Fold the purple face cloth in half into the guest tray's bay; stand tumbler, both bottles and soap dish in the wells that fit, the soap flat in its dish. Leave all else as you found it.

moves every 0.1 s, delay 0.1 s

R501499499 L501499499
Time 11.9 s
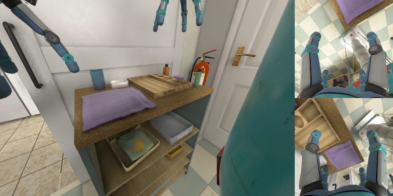C526 R526485343499600500434500425126t500427623i572500623m500572623r428500623e597445335 L462509281501600500566499575126t500573623i573500623m500427623r427500623e413466227 E452526

Li502500499r498500499
Li508500496r492500496
Li514500492r486500492
Li519500488r481500488
L500498500i516500489r484500489
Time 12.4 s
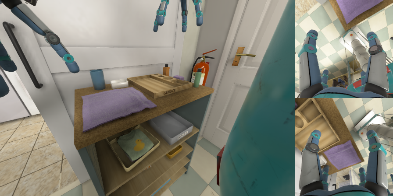C526 R526485343499600500434500425126t500427623i572500623m500572623r428500623e597445335 L462510281501600500566499575126t500573623i581500619m500427623r419500619e413466227 E452526

Li511500492r488500492
Li507500495
hold
hold
Ri502500499r498500499
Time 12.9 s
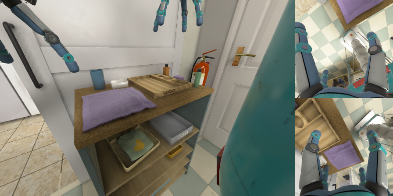C526 R526485343499600500434500425126t500427623i572500623m500572623r428500623e597445335 L462509281501600500566499575126t500573623i597500608m500427623r404500609e413466227 E452526

Ri509500496r491500496
Ri512500494r488500494
Ri520500488r480500488
hold
Ri513500490r487500490
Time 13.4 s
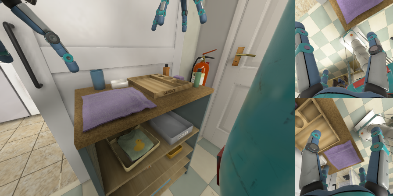C526 R526485343499600500434500425126t500427623i584500618m500572623r416500618e597445335 L462509281501600500566499575126t500573623i597500608m500427623r404500609e413465227 E452526

Ri506500495r494500495
hold
Rt500501500m500499500 Lt500499500m500501500
R494501500500496500500t500509500m500491500 L497500501500496500500t500491500m500509500
R484505499500491500500t500512500m500488500 L492500504500491500500t500488500m500512500
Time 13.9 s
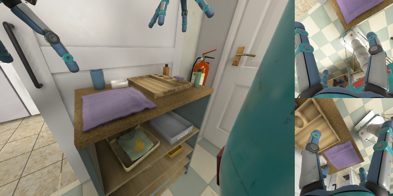C526 R526485343499600500434500425126t500428623i596500609m500572623r404500609e597445335 L462509281501600500566499575126t500572623i597500608m500427623r404500609e413465227 E452526

R475509499500486500500t500511500m500489500 L486500507500486500500t500489500m500511500
R470510499500483500500t500509499m500490499 L482501508500483500500t500491500m500511500
R467511499500481500500t500507500m500490500 L482501509500481500500t500493500m500511500
R467511499501481500500t500505500m500489500 L482500509500481500500m500511500
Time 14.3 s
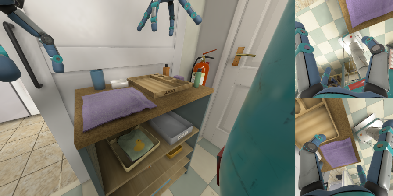C526 R516489343500600500449500414105t500440623i596500609m500559624r404500609e588444339 L456510284501600500551500586106t500560624i597500608m500440623r404500609e412466226 E452526

R467512498501481500500t500505500m500488500 L482500509500481500500t500495500m500511500
R467511498500481500500t500506500m500489500 L482501509500481501500t500494500m500511500
R468511499500481500500t500507500m500489500 L482501509500481501500t500493500m500511500
R468511499500481501500t500508500m500488500 L482500509500481500500t500492500m500512500
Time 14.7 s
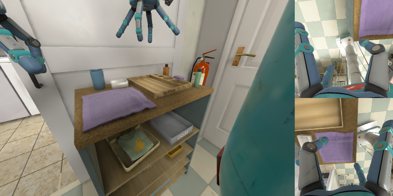C526 R502494342500600500476500403086t500447623i596500609m500546623r404500609e574443344 L448511288501600500525500597086t500553624i597500608m500453623r404500609e411466226 E452526

R467512499500481501500t500508500m500488500e467501505 L482500509500481500500t500492500m500512500
R467511499500482500500t500508500m500488500 L483501508500481500500t500492500m500512500
R467511498500481500500t500509500m500494500 L483501509501481500500t500492500m500506500
R467512498500481500500t500512500m500495500 L482501509501482501500t500488500m500505500
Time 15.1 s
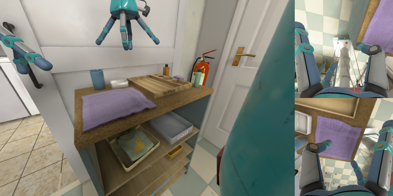C526 R487500342500600500504500400064t500457623i596500609m500534624r404500609e559444346 L440512292501600500496500600063t500543624i597500608m500466624r404500609e411466225 E452526

R468511499501481500500t500512500 L482500509500482501500t500488500
R468511499501481501500t500504499m500491498 L483500509500481500500t500493498i499500501m500513496
R468511499500482501500t500511496i498500502m500480492r502500502 L483500509500481500500t500496500m500501500
R467511499500482500500t500504499i500500499m500495498r500500499 L483500509500481500500t500498500m500499500
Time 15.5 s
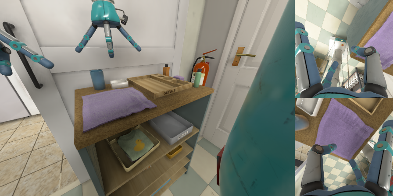C526 R473506342500600500532500405046t500469623i596500609m500528623r404500609e545448346 L432513296500600500468500595045t500531623i597500608m500472623r404500609e412466226 E452526

R467511498500481500500t500502501m500506502 L482500509500482500500
R467511498500481500500m500512504 L482501508500482501500i500500499
R470510499500483500500i502500498r498500498 L484500508500483501500
R476508499500486500500i502500498r498500498 L488500507500486500500
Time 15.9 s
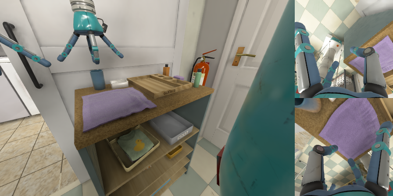C526 R458511341500600500557499418040t500472623i593500611m500525623r407500611e530453344 L424514300500600500443500582043t500529623i596500609m500472623r404500609e414466228 E452526

R485504499501491501500i502500498r498500498 L492499504501491500500
R494500499501496501500 Li502500498
Ri502500498r498500498 L500498499500499501500i502500498
Ri502500498r498500498 Li502500498
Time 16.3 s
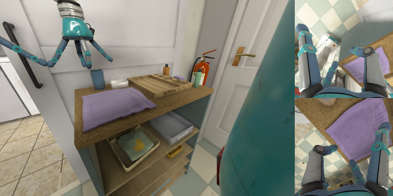C526 R451514341500600500568500427044t500471623i592500612m500529623r408500612e523455341 L420514302500600501432500573044t500529623i593500612m500471623r404500609e415466229 E452526

Ri502500498r498500498 Li502500498
Ri502500498r498500498 L501499499i502500498
Li502500498
R502497499
Ri504500497r496500497
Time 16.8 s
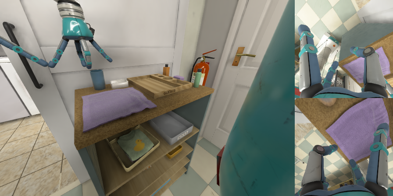C526 R451514341500600500568500427044t500471623i590500614m500529623r410500614e523455342 L420514302500600500432500573044t500529623i591500613m500471623r404500609e415466230 E452526

Li504500497
hold
Ri503500497r497500497
Ri503500497r497500497 Li503500497 B500500499
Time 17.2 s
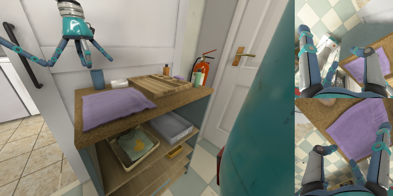C526 R451514341500600500568500427044t500471623i593500612m500529623r407500612e523455342 L420514302500600500432500573044t500529623i592500613m500471623r404500609e415466230 E452526

Ri503500497r497500497 Li503500497 B500500490
Ri502500498r498500498 Li503500497 B499500475
L502498500i502500498 B499500458
R503498500 L503498500 B499498445
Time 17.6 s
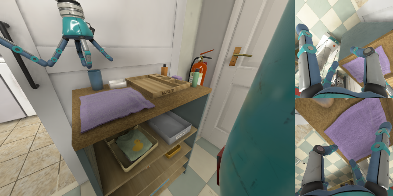C526 R451514341500600500568500427044t500471623i593500612m500529623r407500612e524455342 L420514302500600500432500573044t500529623i593500612m500471623r404500609e416466229 E452526

Ri504500496r498500498 B499496437
Rr498500498 L500500501i502500498 B499494433
R501499500r498500498 Li504500496 B499492433
B498489440
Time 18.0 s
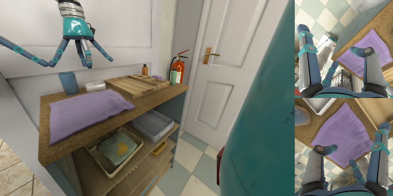C526 R451514341500600500568500427044t500471623i592500612m500529623r409500613e523455342 L420514302500600500432500573044t500529623i592500613m500471623r404500609e416466230 E452526

B498487450
Rr496500497 B499484462
R499498500 B499483477
hold
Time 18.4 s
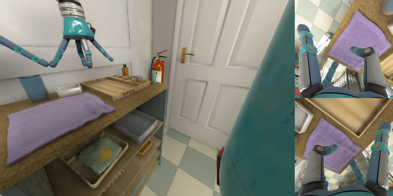C526 R452514341500600500568500427044t500471623i592500612m500529623r410500614e524455342 L420514302500600500432500573044t500529623i592500612m500471623r404500609e416466230 E452526

Rr497500497 L499498497
R501498498r497500497
Rr497500497
Rr498500498 L501499500
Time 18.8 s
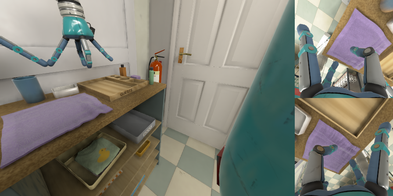C526 R451513341500600500568500427044t500471623i592500612m500529623r407500612e523455342 L420514302500600500432500573044t500529623i592500612m500471623r404500609e415466230 E452526

hold
hold
R501498499r498500498
Rr498500498
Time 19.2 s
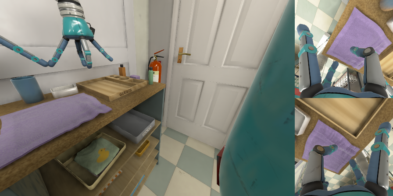C526 R451514341500600500568500427044t500471623i592500612m500529623r408500612e523455342 L420514302500600500432500573044t500529623i592500612m500471623r404500609e415466230 E452526

Rr498500498
B500500500 E506499
E528496
Rr496500497 E560492
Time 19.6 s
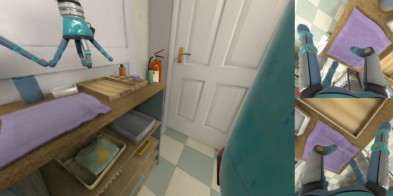C526 R452514341500600500568500426044t500471623i592500612m500529623r410500614e524455341 L420514303500600500432500574044t500529623i592500612m500471623r404500609e416466230 E452526

R500499499 L499498499 E594488
L498499499 E619485
R499499499r497500497 E628484
Rr497500497 E621485
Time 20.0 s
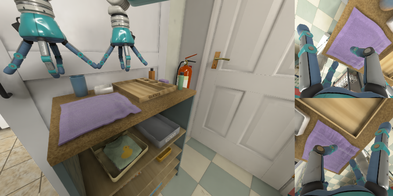C524 R491515353500600500540500409044t500471623i592500612m500529623r407500611e560456329 L449515326500600500460500592044t500529623i592500612m500471623r404500609e421467259 E471524

Rr497500497 E597488
Rr498500498 E562492
hold
R501498498
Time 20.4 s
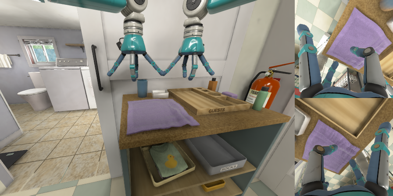C520 R547516346500600500496500400044t500471623i592500612m500529623r407500612e599458295 L498516340500600500504500600044t500529623i592500612m500471623r404500609e444468292 E497520

Rr498500498
R501498499r496500496 L501499499
hold
hold
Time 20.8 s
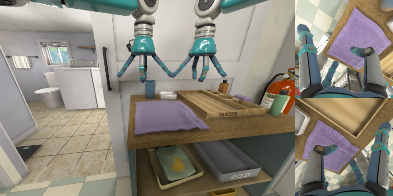C520 R553516344500600500492500400044t500471623i592500612m500529623r409500613e602458292 L503517341500600500508500600044t500529623i592500612m500471623r404500609e446469295 E499520

R499507499 L499507499
R496518500500499500500 L498517500500499500500
R494531502 L497530501
R492538503500498500500 L496537501500499500500
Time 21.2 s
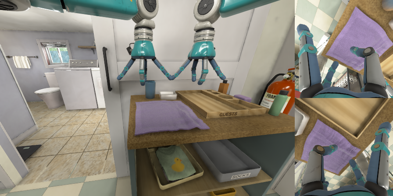C520 R552520345500600500493500400044t500471623i592500612m500529623r408500612e602460292 L502520341500600500507500600044t500529623i592500612m500471623r404500609e446471295 E499520

R492541502 L496540500500499500500
R494538502 L496537500500498500500
R496534501500499500500 L497534499
R497530500 L498529499
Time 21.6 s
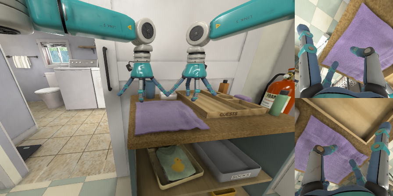C520 R549537346500600500494500400044t500471623i592500612m500529623r408500612e598469295 L501537341500600500505500600044t500529623i592500612m500471623r404500609e445480295 E499520

R499523500 L500523499
R500517499 L500518499
R500509499 L500509499
hold
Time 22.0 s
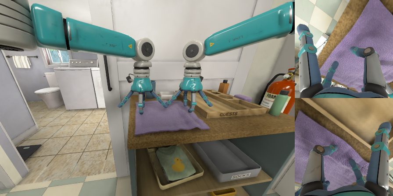C520 R548548346500600500495500400044t500471623i592500612m500529623r408500612e596475296 L501548341500600500505500600044t500529623i592500612m500471623r404500609e445486295 E499520

L500498500
hold
hold
hold
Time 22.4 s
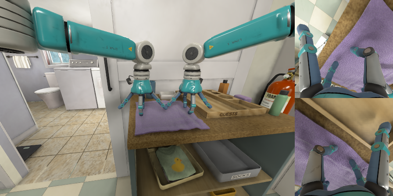C520 R548549346500600500495500400044t500471623i592500612m500529623r408500612e596476296 L500549341500600500505500600044t500529623i592500612m500471623r404500609e445486295 E499520

hold
L500497498
hold
hold
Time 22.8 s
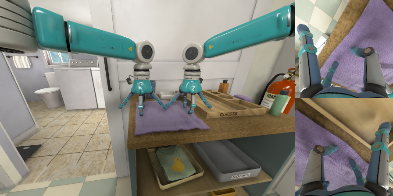C520 R548549346500600500495500400044t500471623i592500612m500529623r408500612e596476296 L501549341500600500505500600044t500529623i592500612m500471623r404500609e445486295 E499520

L500498499
hold
hold
R500499499 L500499499
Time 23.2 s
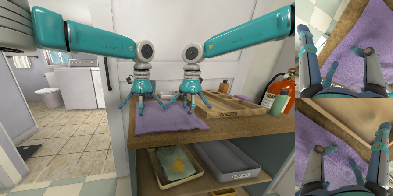C520 R548549346500600500495500400044t500471623i592500612m500529623r408500612e596476296 L501549341500600500505500600044t500529623i592500612m500471623r404500609e445486295 E499520

R500500499 L500501499
R500502499 L500502499
R500502499 L500502499
R500502499 L500502499
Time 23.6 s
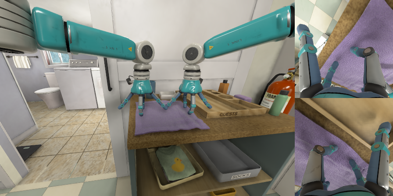C520 R548550346500600500495500400044t500471623i592500612m500529623r408500612e596476296 L501549341500600500505500600044t500529623i592500612m500471623r404500609e445486295 E499520

R500502499 L500502499
R500502499t500505500m500495500 Lt500495500m500505500
hold
R500502499t500505500 L500500500t500494500
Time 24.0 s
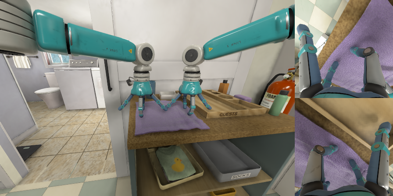C520 R548551346500600500495500400043t500472623i592500612m500529623r408500612e596477296 L501551341500600500505500600043t500528623i592500612m500472623r404500609e445487295 E499520

Rt500506500m500494500 L500501500t500494500m500505500
Rt500506500m500494500 L500502499t500494500m500505500
Rt500506500 L500502499t500494500m500505500
Rt500507499m500493499 L500502499t500494500m500506500
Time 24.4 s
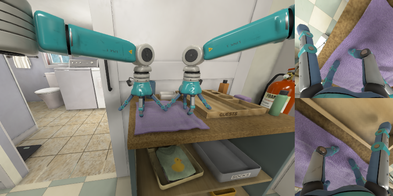C520 R548551347500600500495500400036t500477624i592500612m500526624r408500612e596477296 L501551341500600500505500600031t500521624i592500612m500477623r404500609e446487295 E499520

Rt500507499m500493499 Lt500494499
Rt500507499m500493499 Lt500493499m500506499
Rt500506499 Lt500499499m500507499
Rt500506500m500494500
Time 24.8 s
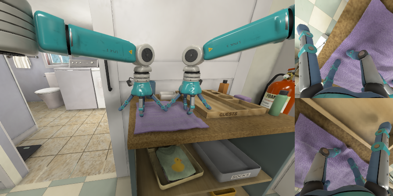C520 R548551347500600500495500400026t500483624i592500612m500522624r408500612e596477296 L501551341500600500505500600023t500516624i592500612m500480624r404500609e446487295 E499520

Rt500506500m500494500 Lm500506500
Rt500506500m500499500 Lm500506499
Rt500507499m500499499 Lm500502499
Rt500507499 Lt500494498i503500497m500510495
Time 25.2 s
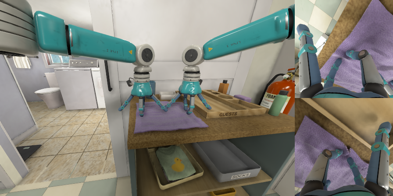C520 R548551347500600500495500400019t500488624i592500612m500520624r408500612e596477296 L501551341500600500505500600019t500516623i592500612m500484624r404500609e446487295 E499520

Rt500504497m500492497 Lt500488494i501500499m500518490r503500503
R501502498t500509494i502500498m500483493r498500498 L499502500t500484492i498500502m500522487r506500505
Rt500514491i499500501m500475488r501500500 Lt500488493i496500503r506500505
Rt500514491i496500503m500477487r503500502 L500500499i496500503m500513492r506500504
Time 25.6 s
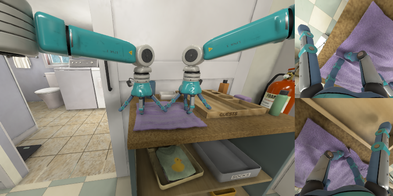C520 R548551346500600500495500400011t500493622i592500612m500517622r408500612e596477296 L501552341500600500505500600002t500510620i591500613m500494619r406500611e446488295 E499520

R500501499t500511493i495500503m500482490r504500503 L500501499t500491495i496500503r505500504
Rt500511493i495500503r503500502 Li496500502r506500504
R500501499i494500504 L500501499i497500502r506500504
Ri494500503 L500502499
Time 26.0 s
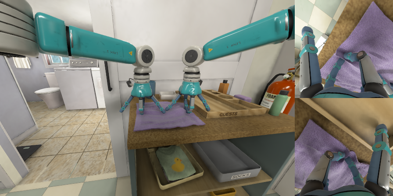C520 R548551346500600500495500400003t500495621i587500616m500512621r415500617e596477296 L501552342500600500505500600001t500509620i586500617m500494619r412500616e446488295 E499520

R500502499i494500503r499500499 Li496500502r504500503
Ri495500503 Li497500502r504500502
Ri494500503 Lr503500502
Li497500501r501500500
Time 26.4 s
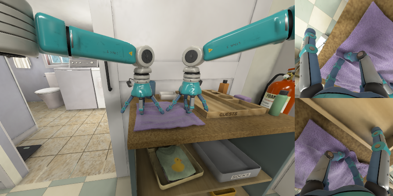C520 R548551346500600500495500400003t500495621i580500619m500512621r418500619e596477296 L501552342500600500505500600001t500509620i582500619m500494619r417500619e446488295 E499520

Li499500500r502500501
hold
Li497500501r504500502
hold
Li496500502
Li497500501r504500502
R500497499500500501500 L500496499i498500501
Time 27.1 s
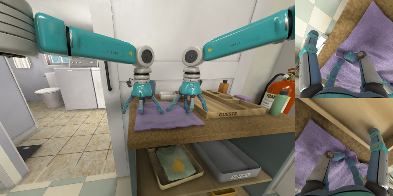C520 R548551346501600500495500400003t500495621i577500621m500512621r418500619e596477296 L501552342500600500505500600001t500509620i577500621m500494619r419500619e446488295 E499520

R500487499 L500484499
R500472499r497500498 L500469499500500500500t500490495r504500502
R500459499m500482489 L500457498
R501453499 L499453498r502500501
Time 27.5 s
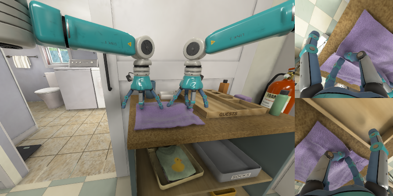C520 R548544346500600500495500400003t500495621i576500622m500512621r419500620e597474295 L501544341500600500505500600001t500509620i576500622m500494619r422500621e445484295 E499520

R501453499 L500453499t500490494m500514491
R500453498500502500500 L499452501500501500500
R498454496500504500500 L497453502499504500500r501500500
R495459493500507500500 L495459506499508500500
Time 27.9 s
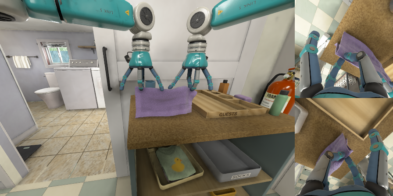C520 R548524346499600500494500400003t500495621i576500622m500512621r418500620e598464294 L500524342500600500506500600001t500509621i576500622m500494619r424500622e444474295 E499520

R493470489500512500500 L493470510500512500500r501500500
R491483486500516500500 L491483512500515500500
R489491485500518500500 L490492514501517499500
R487497485500518500500 L491497514502518499500
